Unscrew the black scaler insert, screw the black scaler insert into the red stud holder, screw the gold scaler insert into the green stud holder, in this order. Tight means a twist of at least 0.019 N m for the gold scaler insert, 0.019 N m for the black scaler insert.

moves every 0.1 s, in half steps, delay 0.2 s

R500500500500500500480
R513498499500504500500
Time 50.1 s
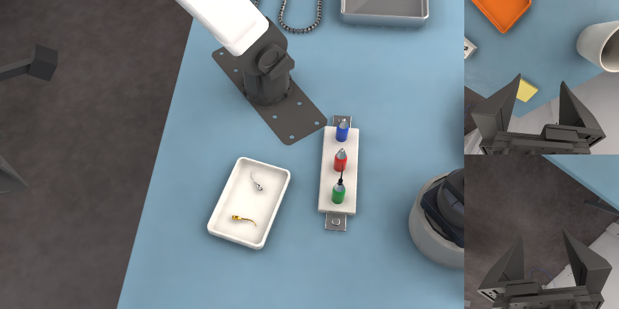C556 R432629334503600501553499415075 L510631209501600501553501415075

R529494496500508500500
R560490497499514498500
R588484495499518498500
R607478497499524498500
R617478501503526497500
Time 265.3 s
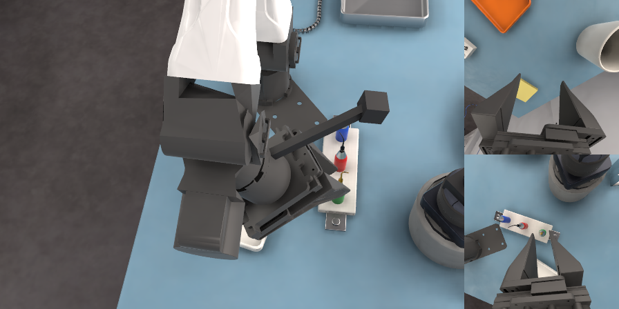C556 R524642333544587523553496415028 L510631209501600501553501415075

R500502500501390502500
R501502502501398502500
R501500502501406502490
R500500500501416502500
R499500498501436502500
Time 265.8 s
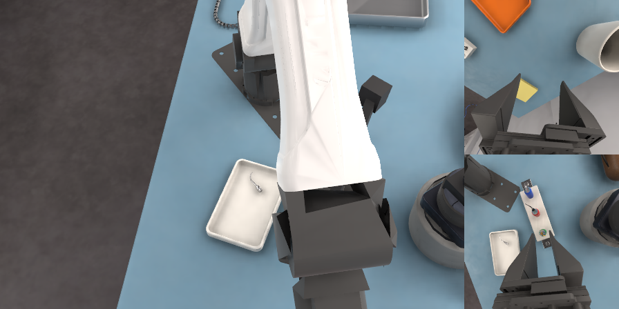C556 R525643333510587548599497485024 L510631209501600501553501415075

hold
R501500497503486501500
hold
R499500498
hold
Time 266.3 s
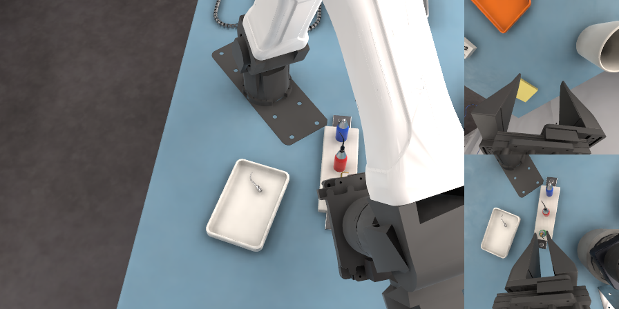C556 R525643333493587548598498520018 L510631209501600501553501415075

hold
R497500499501498502482
hold
hold
hold
R497500499500512500500
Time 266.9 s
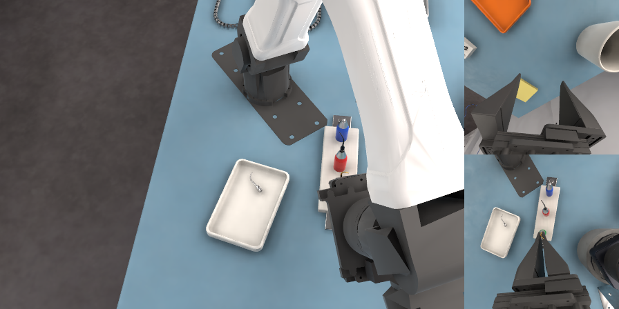C556 R525643333493587548598498519004 L510631209501600501553501415075

R499500498498542501500
R500500500498570501500
R499498498497588499500
R499498498497594497500
R499498498499602498500
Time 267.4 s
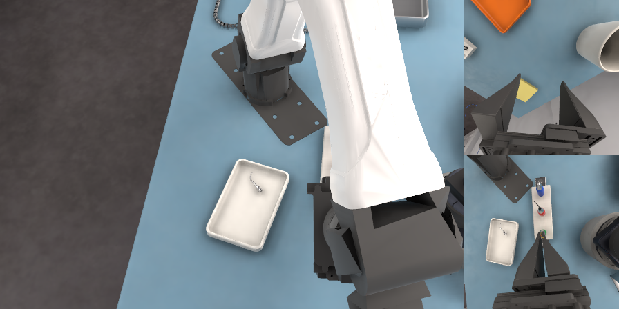C556 R525643333510587548598498482004 L510631209501600501553501415075

R499498498499608498500
R498498496498614496500
R497498497498614496500
R497498497498614496500
R498498496498608496500
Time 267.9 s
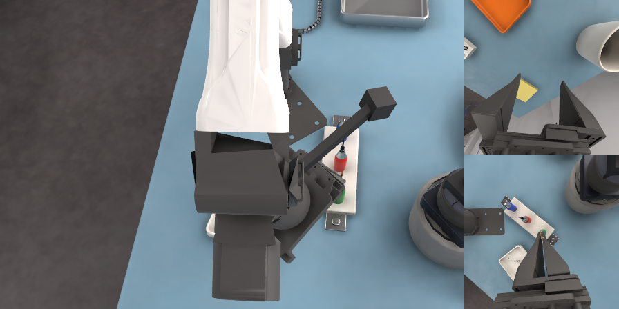C556 R524642333545587523549497413004 L510631209501600501553501415075

R498498496497602497500
R498498496497592499500
R499500498499578498500
R500500500499558498500
R500502500499532498500
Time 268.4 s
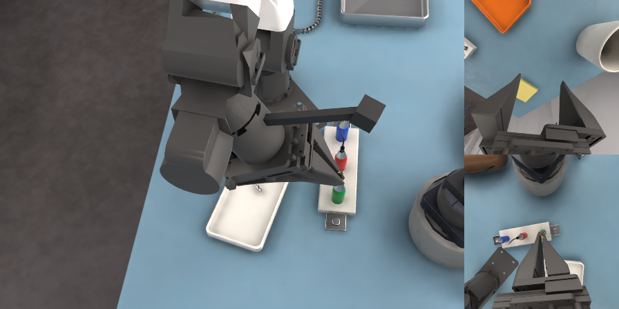C556 R524642333548586484474497403004 L510631209501600501553501415075

R500500500499498498524
R497500499499464498500
R499498498500436500500
R499496494498418501500
R500498496496406502500
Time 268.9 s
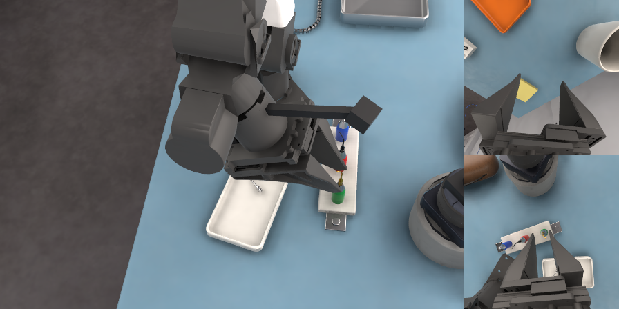C556 R524643333550586489482498402028 L510631209501600501553501415075

R499502498499396503500
R500502500500390504500
R500502500500386504500
R501502502501386502500
R500502500501386502500
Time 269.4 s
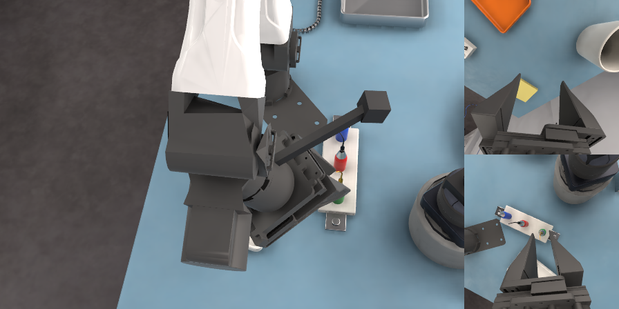C556 R524642333541587527560496420028 L510631209501600501553501415075

R500502500501392502500
R502500499502396504500
R502500499502408504490
R500502500501418502500
R500500500501438502500
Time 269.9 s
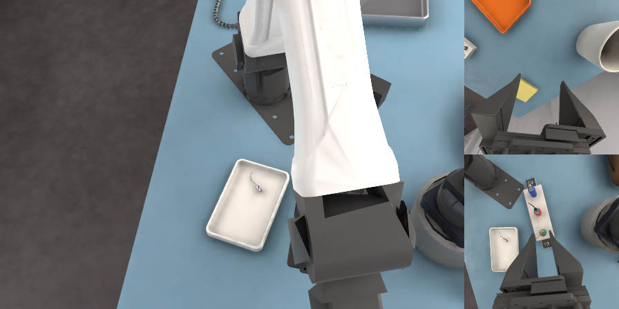C556 R525643333505587548600498493018 L510631209501600501553501415075

R499500498503464501500
hold
hold
hold
R499500498
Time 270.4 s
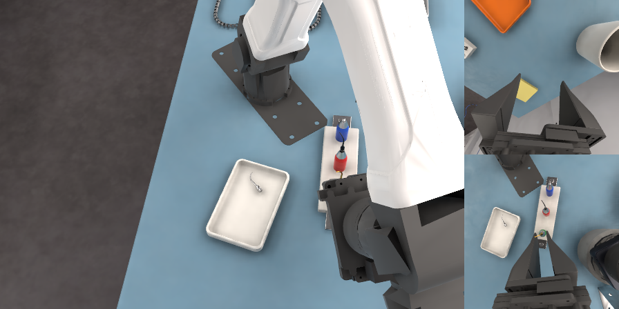C556 R525643333492587548598498520018 L510631209501600501553501415075

hold
hold
R499500498501498502482
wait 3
R497500499500514500500
R499500498498542501500
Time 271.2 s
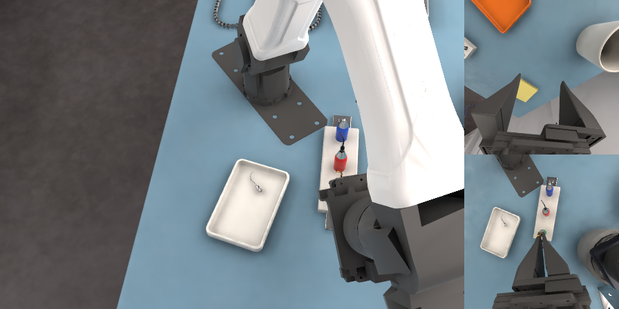C556 R525643333492587548598498520004 L510631209501600501553501415075

R499500498497570499500
R499500498497586499500
R499500498499594498500
R498500496499602498500
R498500496498608496500
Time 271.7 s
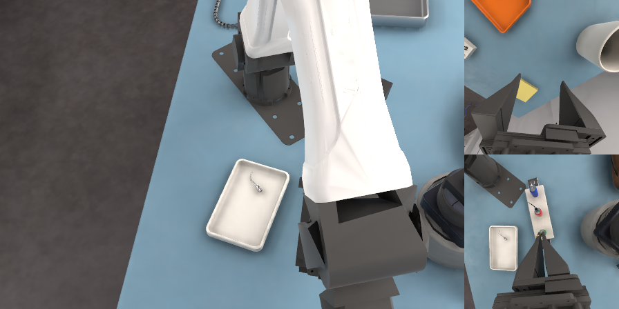C556 R524643333522587545591498460004 L510631209501600501553501415075

R498500496497612497500
R498498496497614499500
R498498496499614498500
R498498496498608496500
R498498496498600496500
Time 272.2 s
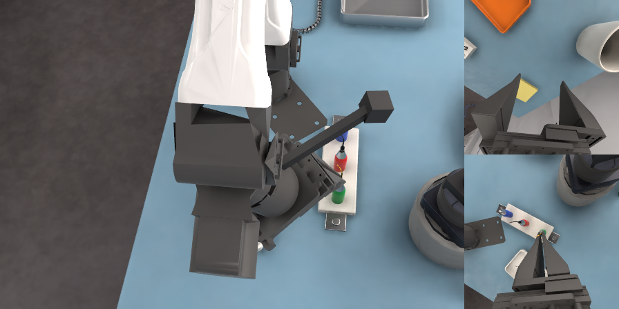C556 R524642333549586510524498403004 L510631209501600501553501415075

R498498496497590497500
R499500498497578499500
R500500500497558499500
R500502500499534498500
R499500498499498498524
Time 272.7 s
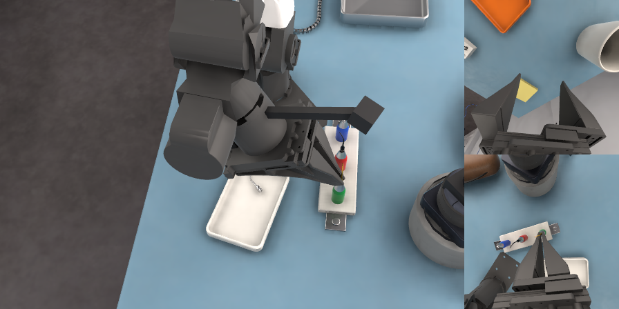C556 R524642333547586480466497406004 L510631209501600501553501415075

R497498497499464498500
R499496498500436500500
R498496496498418501500
R500498496497406503500
R501502497497396503500
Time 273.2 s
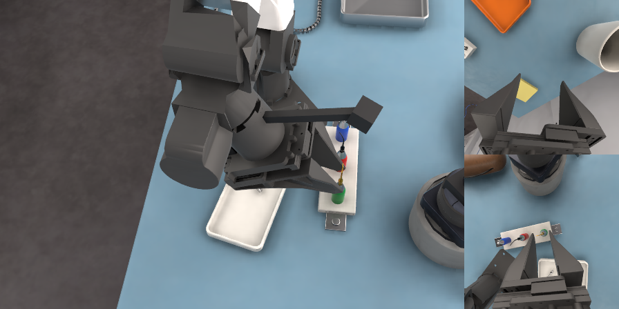C556 R524642333551586495495497400028 L510631209501600501553501415075

R502502499499390503500
R500504500502386504500
R500502500502386504500
R500502500502388504500
R500502500501392502500
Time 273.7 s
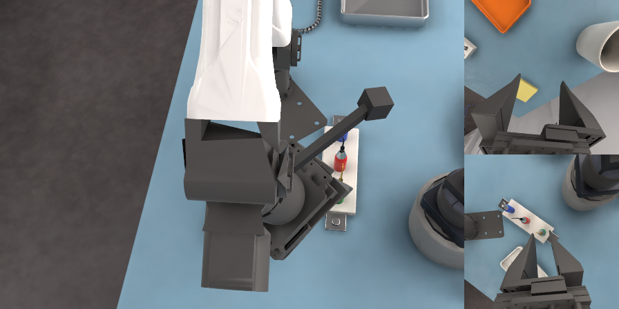C556 R524643333535587534574497433028 L510631209501600501553501415075

R500502500501396502500
R500502500501406502490
R502500499501416502500
R502500499501438502500
R502500499501464502500
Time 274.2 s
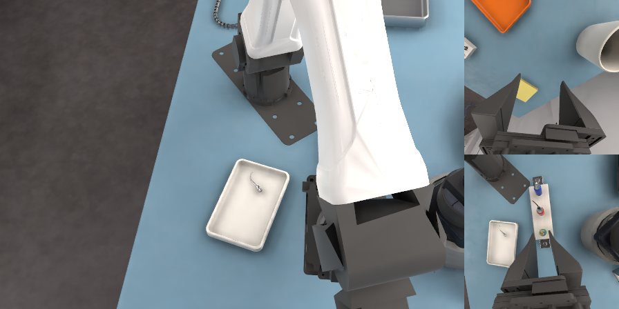C556 R525643333500588548600498505018 L510631209501600501553501415075

R500500500
hold
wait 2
R497500499503498501482
hold
hold
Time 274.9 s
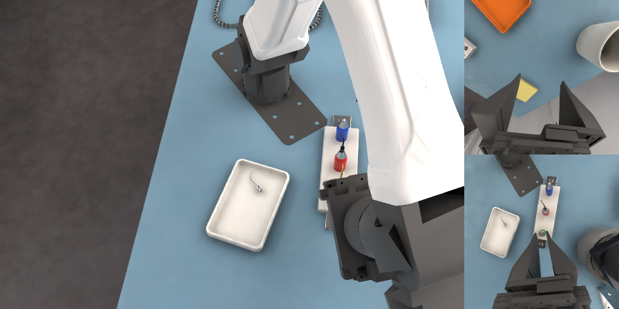C556 R525643333493588548598498519018 L510631209501600501553501415075

hold
R499500498500514500500
R499500498500544500500
R499500498499572498500
R501498497497590499500
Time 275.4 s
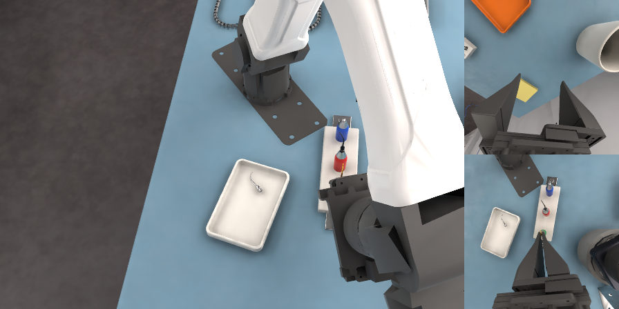C556 R525643333494587549599498515004 L510631209501600501553501415075

R501498497497596499500
R498498496499602498500
R498498496498610496500
R498498496498612496500
R498498496497614499500
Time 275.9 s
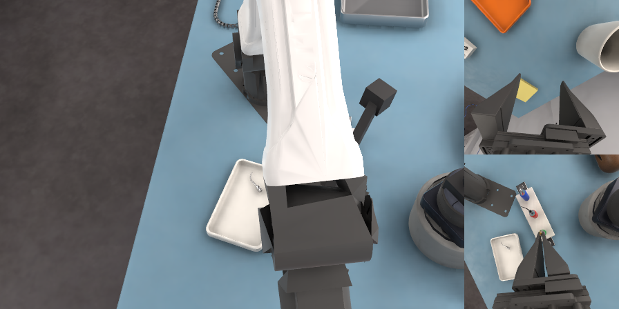C556 R524643333530587540583498444004 L510631209501600501553501415075

R497498497499612498500
R497498497498608496500
R498498496498600496500
R498498496497592499500
R499500498497580499500
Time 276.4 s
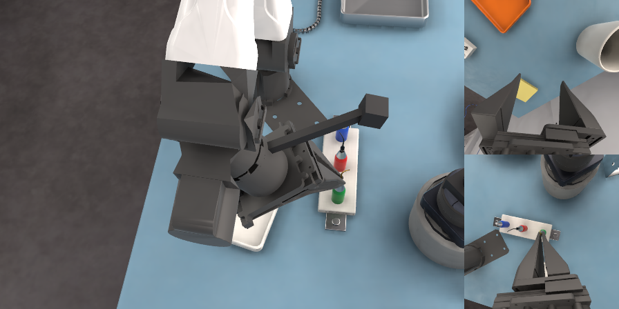C556 R524642333551586502508498400004 L510631209501600501553501415075

R500500500499558498500
R500502500499532498500
R500500500499498498524
R497498499499464498500
R499496498500436500500
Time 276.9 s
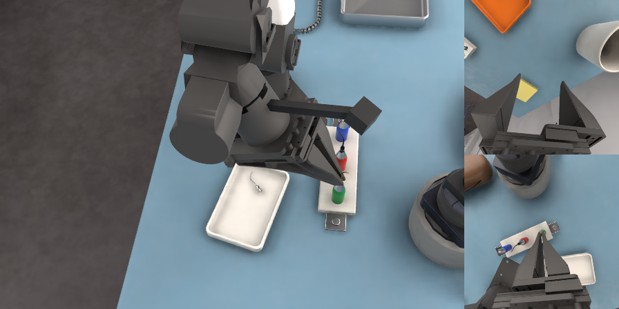C556 R524642333546586478462497408006 L510631209501600501553501415075

R499494494498418501500
R500498496496406502500
R499502498499396503500
R500504500499390503500
R500502500500386504500
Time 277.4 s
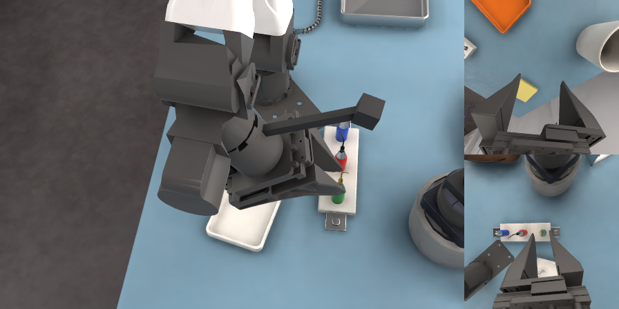C556 R524642333550586507519496402028 L510631209501600501553501415075

R500502500502386504500
R500502500502386504500
R500502500501390502500
R501502502501396502500
R500500500501408502490
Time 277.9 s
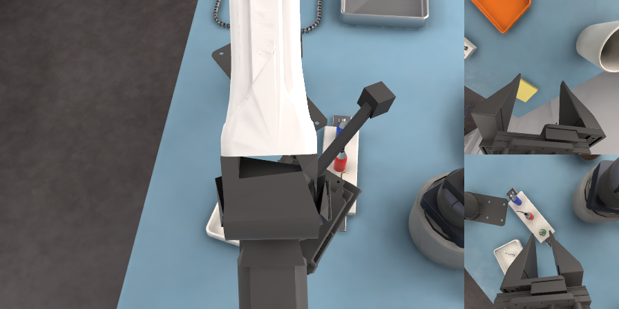C556 R524643333521587544593497463028 L510631209501600501553501415075

R500500500501418502500
R499500498501438502500
R499500498503464501500
hold
hold
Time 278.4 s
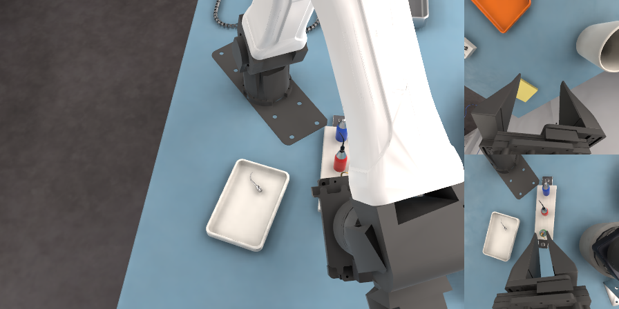C556 R524643333494588548599498517018 L510631209501600501553501415075

R499500498
hold
hold
R499500498501498502482
hold
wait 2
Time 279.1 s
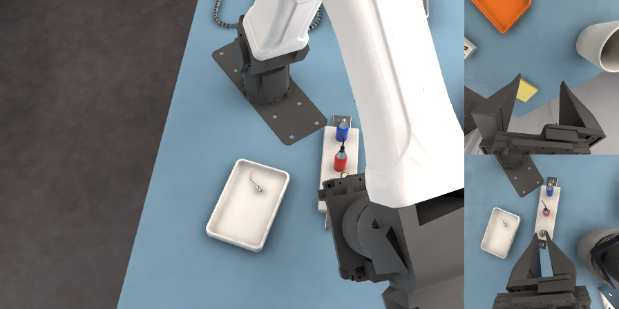C556 R525643333493587548598497519004 L510631209501600501553501415075

R497500499501514502500
R499500498498542501500
R499500498498568501500
R499500498497586499500
R499500498497596499500
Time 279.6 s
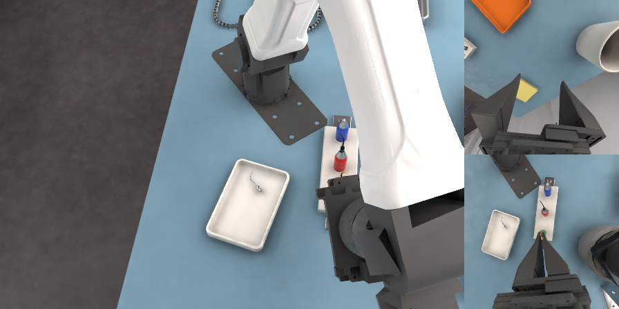C556 R525643333500587549600498504004 L510631209501600501553501415075

R498500496497604499500
R498500496498610496500
R498498496498612496500
R497498495498612496500
R497498495499612498500
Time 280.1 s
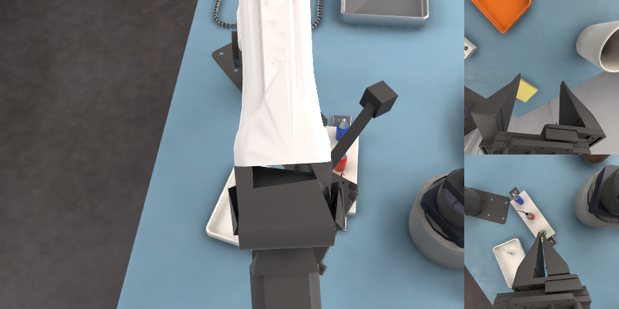C556 R524643333537587534571497430004 L510631209501600501553501415075

R497498495499608498500
R497498495497602497500
R498500496497592497500
R499500498497580499500
R500502500497558499500
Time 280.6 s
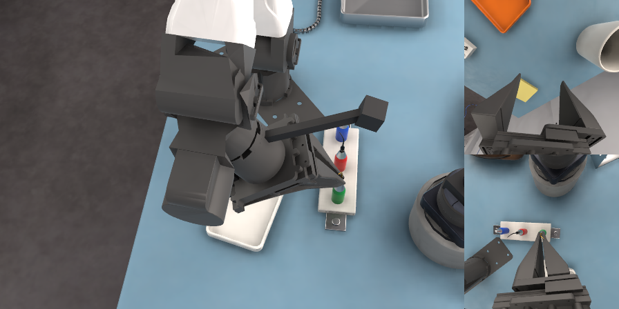C556 R524642333550586494492497400004 L510631209501600501553501415075

R500502500499532498500
R497502499500498500524
R497500499500464500500
R499498498500436500500
R497496495498418501500
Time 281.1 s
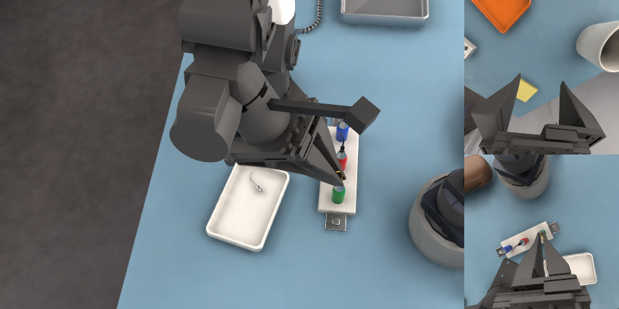C556 R524643333547586480466497406026 L510631209501600501553501415075

R498498496497404503500
R499502498497396503500
R502502499499390503500
R500502500501388502500
R500502500502386504500
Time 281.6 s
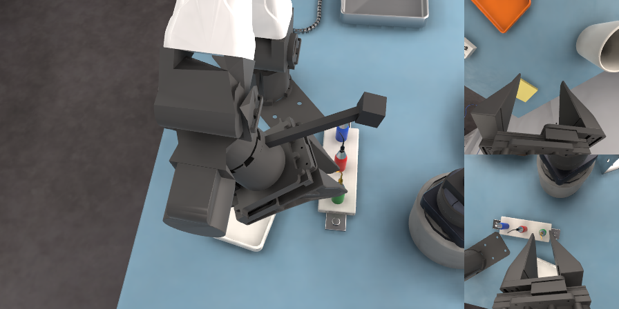C556 R524642333546587519544496410028 L510631209501600501553501415075

R500502500502386504500
R501502502501390502500
R501502502501398502500
R500500500501408502490
R502500499501418502500
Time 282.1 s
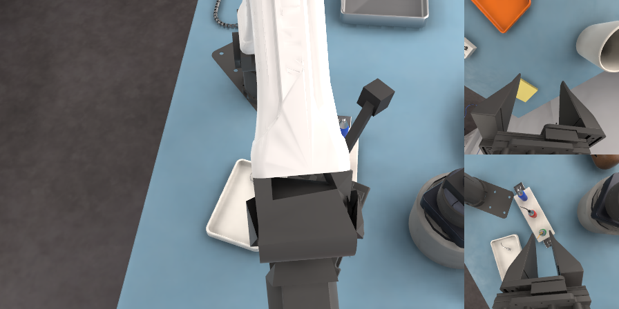C556 R524643333517587546596497471028 L510631209501600501553501415075

R502500499501438502500
R499500498501464502500
R499500498
hold
hold
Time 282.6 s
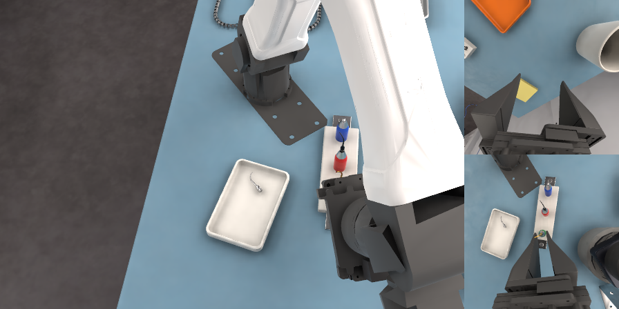C556 R525643333493587548598498519018 L510631209501600501553501415075

hold
R499500498501498502482
hold
hold
hold
R499500498501514502500
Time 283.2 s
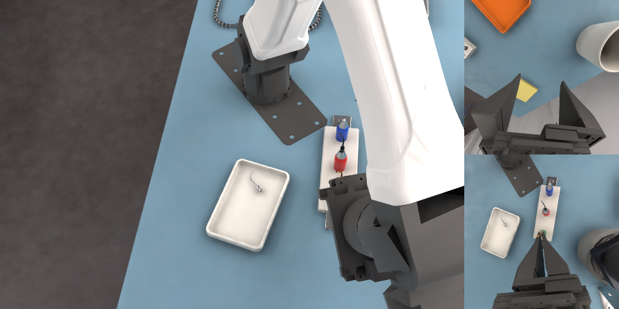C556 R525643333492588548598498519004 L510631209501600501553501415075

R497500497500544500500
R499500498499572498500
R499500498499588498500
R499500498497596499500
R498500496499602498500
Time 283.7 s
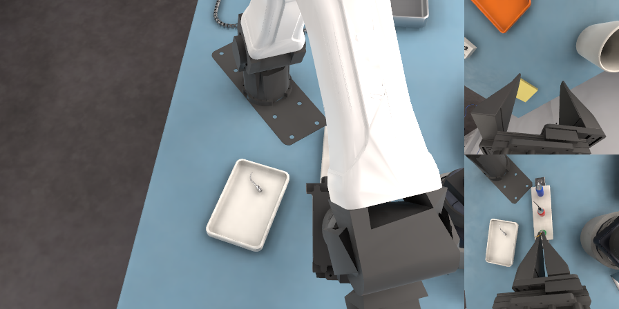C556 R525643333511587548598498481004 L510631209501600501553501415075

R498500496499608498500
R497500497499612498500
R497498497497614499500
R497498497497612499500
R497498497498606496500
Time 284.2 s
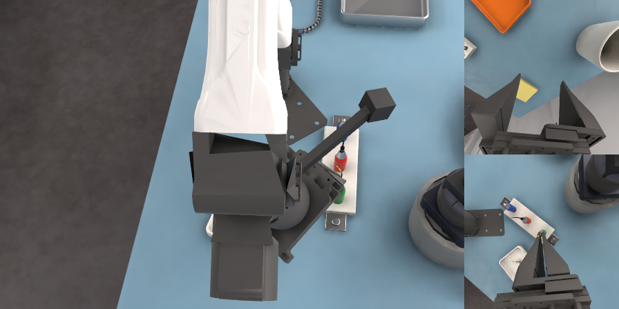C556 R524643333545586523549498413004 L510631209501600501553501415075

R497498497498600496500
R498498496499592498500
R499500498498580501500
R500502500497558499500
R498502501499532498500
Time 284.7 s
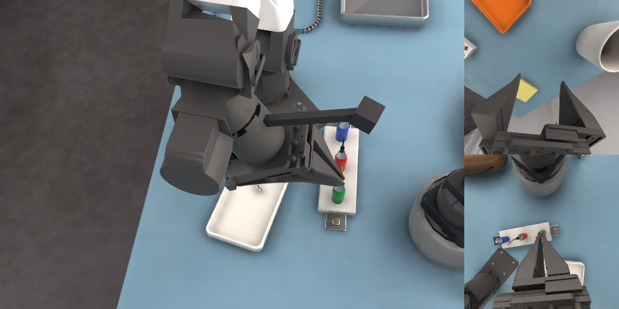C556 R524642333548586484473497404004 L510631209501600501553501415075

R498502501499498498524
R499500498500464500500
R499496498500436500500
R499494494498416501500
R498498496496406502500
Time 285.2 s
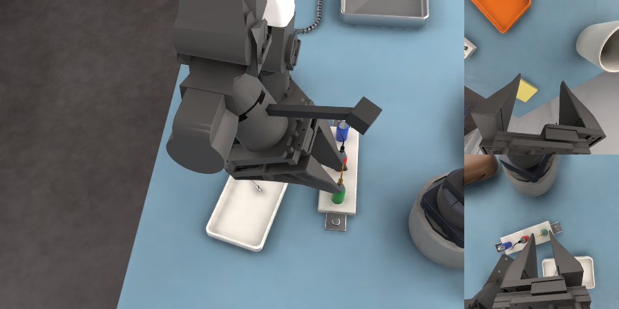C556 R524643333550586489481498402028 L510631209501600501553501415075

R499502498499396503500
R500502500500392504500
R502502499500388504500
R503502501501386502500
R500502500501386502500
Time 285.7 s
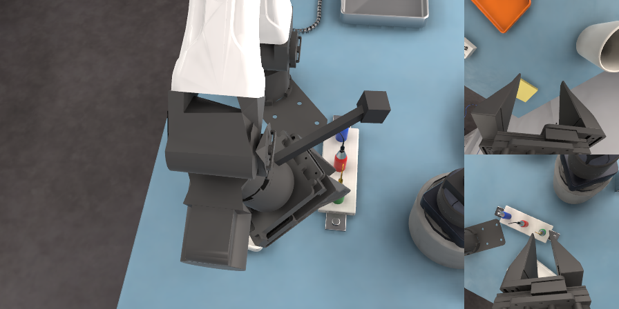C556 R524642333541587527560496420028 L510631209501600501553501415075

R500502500502392504500
R500500500502398504500
R500500500501406502490
R500500500501416502500
R500500500501438502500
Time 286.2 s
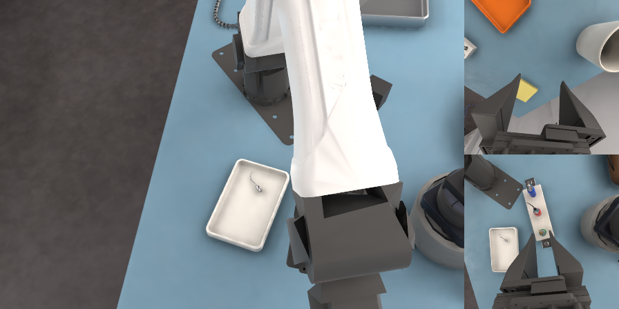C556 R525643333506587548600497492018 L510631209501600501553501415075

R499500498501466502500
hold
hold
R499500498
hold
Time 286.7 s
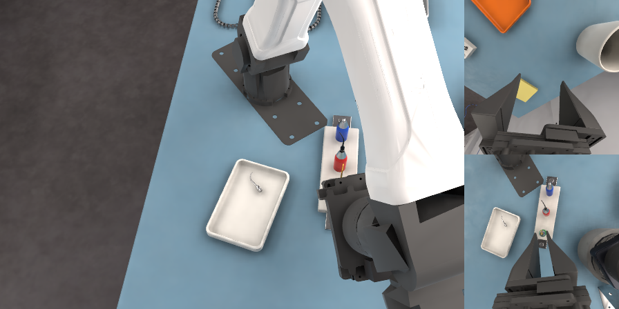C556 R525643333493588548598498519018 L510631209501600501553501415075

hold
R499500498503496501482
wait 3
R499500498500514500500
R499500498500542500500
R499500498499570498500
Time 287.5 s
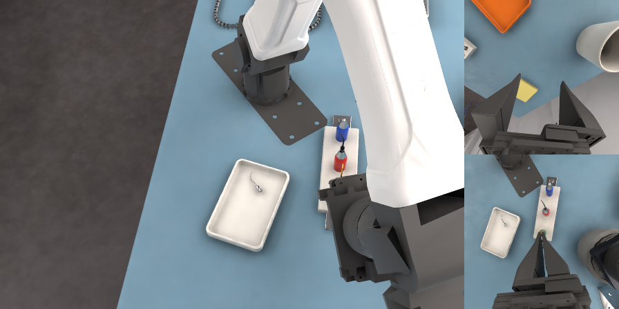C556 R525643333493587548598498519004 L510631209501600501553501415075

R499500498497588499500
R499500498497596499500
R498500496499602498500
R498500496498610496500
R498498496499614498500
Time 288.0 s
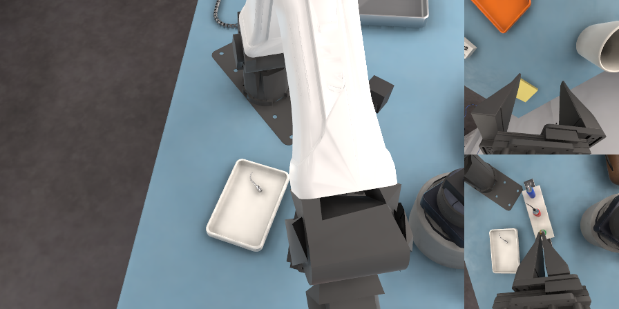C556 R524643333522587544591498460004 L510631209501600501553501415075

R498498496497614499500
R497498497499612498500
R497498497498608496500
R497498497498602496500
R497498497497592499500
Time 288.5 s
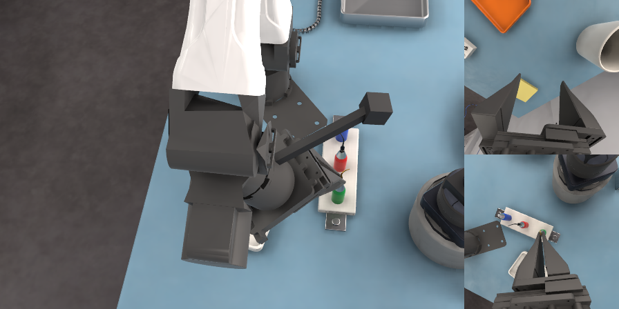C556 R524642333549586510524498403004 L510631209501600501553501415075

R499500498497580499500
R500502500497558499500
R498502501499532498500
R498502501502498499524
R497500499500464500500
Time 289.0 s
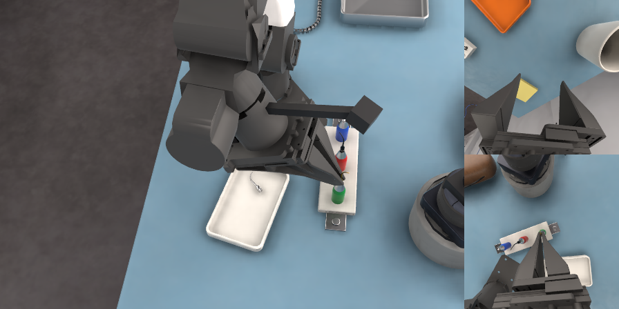C556 R524642333546586478461497408004 L510631209501600501553501415075

R499498498500436500500
R499496494498416501500
R500498496496406502500
R501502497497396503500
R500504500499392503500
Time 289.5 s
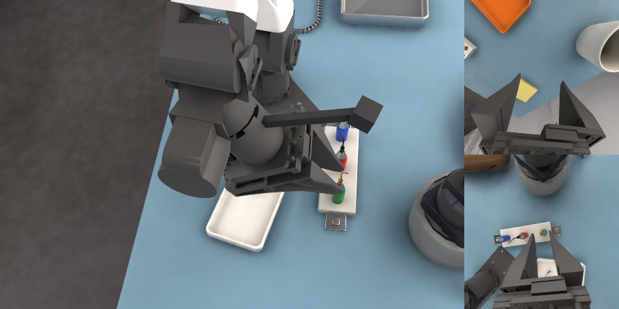C556 R524642333551586499503497400028 L510631209501600501553501415075

R500504500502386504500
R500502500502384504500
R500502500501386502500
R501502502501390502500
R501502502501398502500
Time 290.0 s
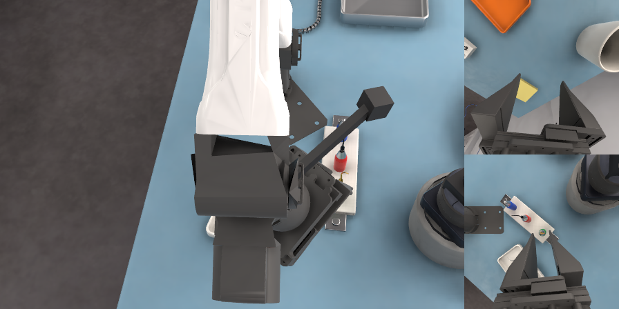C556 R524643333532587537580497440028 L510631209501600501553501415075

R500500500501408502490
R500500500501418502500
R502500499501438502500
R502500499501466502500
R499500498
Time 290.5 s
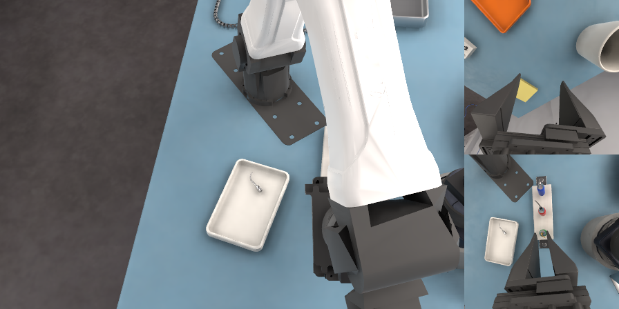C556 R525643333497587548599497511018 L510631209501600501553501415075

R499500498
hold
hold
R498500496503496501482
hold
R497500499501498502500
